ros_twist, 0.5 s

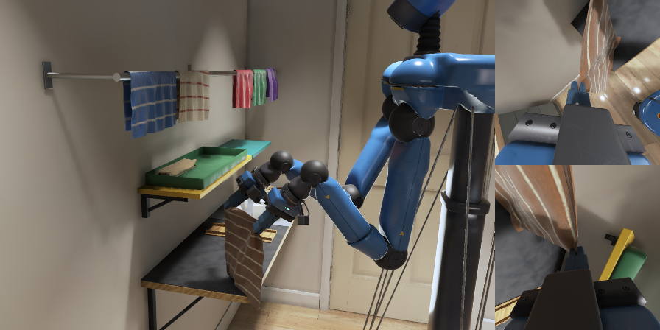R 603 134 1026, 73 20 -66, 52 47 71, 2. L 465 295 1027, 66 -3 -75, -63 -57 -53, 2. Base. Camera 212 1439 1468, 24 -95 -22, -97 -25 2

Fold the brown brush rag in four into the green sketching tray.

right_twist: {linear: {x: 0.028, y: 0.094, z: -0.038}, angular: {x: -0.15, y: -0.09, z: 0.20}}
right_gripper: {position: 0.000}
left_twist: {linear: {x: -0.019, y: 0.031, z: -0.037}, angular: {x: -0.18, y: 0.08, z: 0.30}}
left_gripper: {position: 0.000}
cmd_vel: {linear: {x: 0.000, y: 0.000}, angular: {z: 0.000}}
